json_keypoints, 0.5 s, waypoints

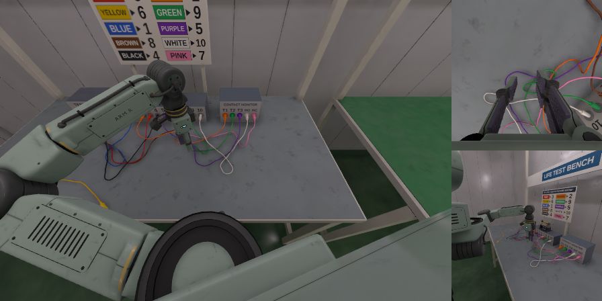R 623 0 99, 1 -1 -100, 98 20 1, 36. Base. Head -18 52. Camera 228 -23 527, 59 -19 -79, -31 -95 0
{"arm": {"points": [622.4, 0.7, 219.0, 595.9, -5.6, 98.9, 650.9, 5.7, 99.2]}, "base": [0.0, 0.0, 0.000], "head": [-0.315, 0.906]}

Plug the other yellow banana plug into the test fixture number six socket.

{"arm": {"points": [574.1, 158.9, 217.3, 548.3, 169.3, 97.3, 600.3, 148.3, 97.4]}, "base": [0.1, 0.0, 0.000]}
